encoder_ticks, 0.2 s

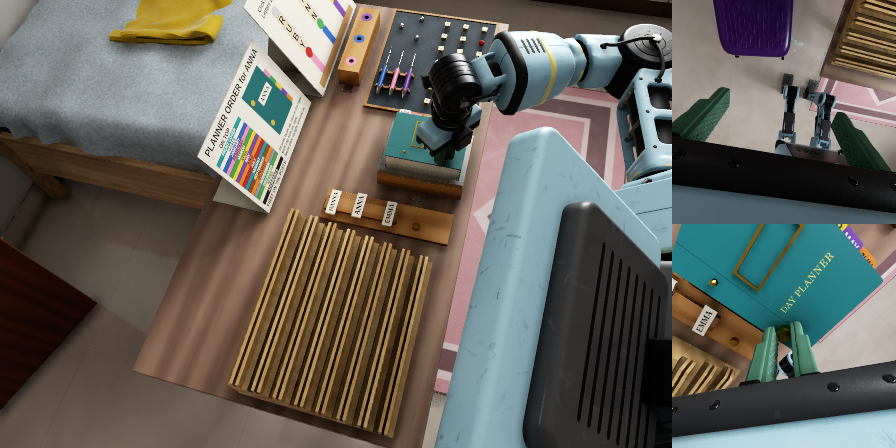R joints 72 85 -38 117 -91 95 67, 400 -454 114, -1 1 -100, -61 -79 -1, 15. L joints 8 136 58 112 139 -95 56, 370 224 389, 0 0 -100, 0 -100 0, 110. Torso joints 365. Base. Camera 356 151 1036, 20 -40 -89, -95 -29 -9
2866,3017,1612,3374,1015,3127,2813,15,2140,3594,2712,3317,3627,969,2684,110,365,0,0,2048

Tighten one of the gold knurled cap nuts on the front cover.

2940,3027,1528,3376,1020,3109,3123,13,2139,3594,2712,3318,3626,971,2684,110,366,0,0,2048
